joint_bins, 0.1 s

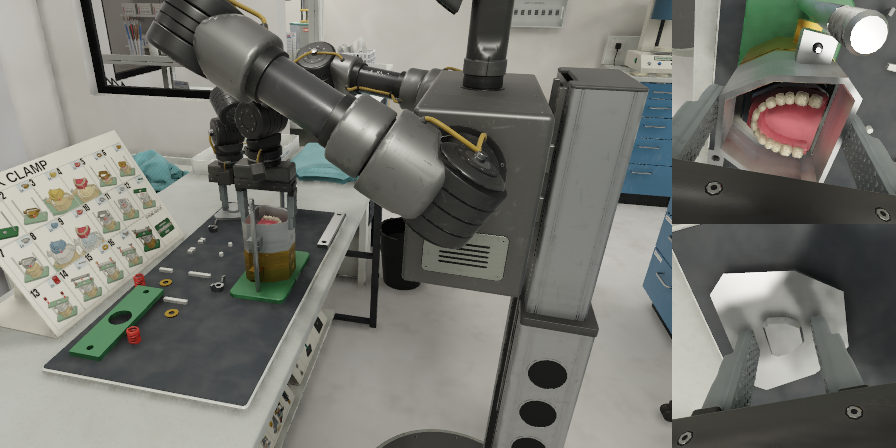R joints 101 17 -127 61 -64 25 43, 656 -267 857, 0 0 -100, -100 -6 0, 41. L joints 120 0 -110 110 -61 21 113, 429 8 969, 0 0 -100, 100 7 0, 88. Torso joints 679. Base. Camera 46 827 1386, 26 -87 -43, -96 -28 0

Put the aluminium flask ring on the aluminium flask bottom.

128 128 128 128 128 128 128 1 128 128 128 128 128 128 128 231 128 128 128 128
